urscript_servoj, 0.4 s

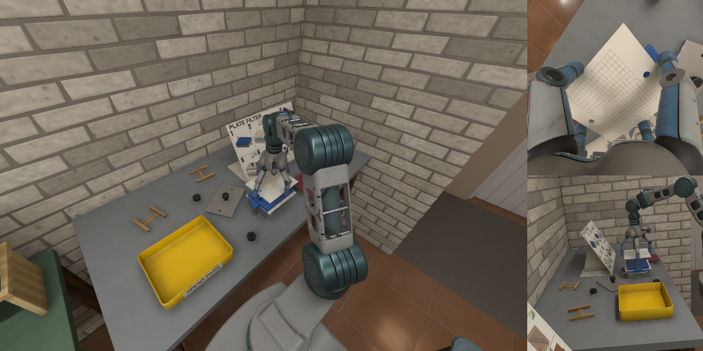R joints 91 -65 23 90 -1 67 -26, 429 -347 122, 1 1 -100, 100 2 1, 138, tips 0 -78 158, 97 0 156, 0 79 158, -97 0 156. Torso joints 575. Base. Camera 1 105 705, 55 -51 -66, -69 -73 0
servoj([1.5965, -1.1382, 0.4064, 1.5695, -0.0193, 1.1633, -0.4593])
rq_move(36)
set_thumb([0.000, -0.078, 0.158])
set_index([0.097, 0.000, 0.156])
set_middle([0.000, 0.079, 0.158])
set_ring([-0.097, 0.000, 0.156])
set_torso([0.575])
set_base([0.000, 0.000, 0.0000])

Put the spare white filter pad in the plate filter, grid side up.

servoj([1.5992, -1.1436, 0.4127, 1.5848, -0.0124, 1.1400, -0.4583])
rq_move(61)
set_thumb([0.000, -0.056, 0.159])
set_middle([0.000, 0.044, 0.159])
set_ring([-0.098, 0.000, 0.156])
set_base([0.000, 0.000, 0.0002])
